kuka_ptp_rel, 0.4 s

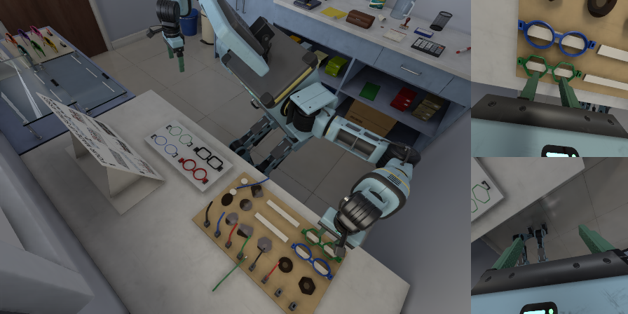R joints 21 132 40 117 134 -86 46, 401 -278 204, 0 0 -100, 0 -100 0, 110. L joints 117 112 -69 105 -83 100 11, 291 632 68, 1 0 -100, 29 -96 1, 40. Torso joints 252. Base. Camera 702 662 793, -35 -49 -80, -85 52 6

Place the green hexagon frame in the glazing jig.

L: PTP_REL {A1 -1.77, A2 0.54, A3 -4.30, A4 1.32, A5 -1.22, A6 -5.85, A7 -0.08}
